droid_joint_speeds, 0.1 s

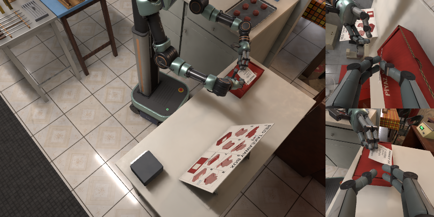R joints 20 9 75 63 -84 -2, 568 -118 977, 18 81 -56, 98 -11 16, 10, tips 0 -14 145, 12 13 147, -12 13 147. L joints 8 -7 81 57 -65 -66, 557 -1 960, 40 -82 -41, -38 26 -89, 0, tips 0 8 145, 12 -5 147, -12 -6 146. Torso joints 851. Base. Camera 611 -999 2024, -25 43 -87, 85 52 1

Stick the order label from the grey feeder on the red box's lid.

[-0.01, 0.00, 0.01, 0.02, 0.02, -0.03, 0.92, 0.000, 0.000, 0.000, 0.000, 0.000, 0.000, 0.000, 0.000, 0.000, 0.13, -0.03, -0.05, -0.38, -0.29, 0.71, 1.00, 0.000, 0.000, 0.000, 0.000, 0.000, 0.000, 0.000, 0.000, 0.000, 0.000, 0.000, 0.000, 0.00]
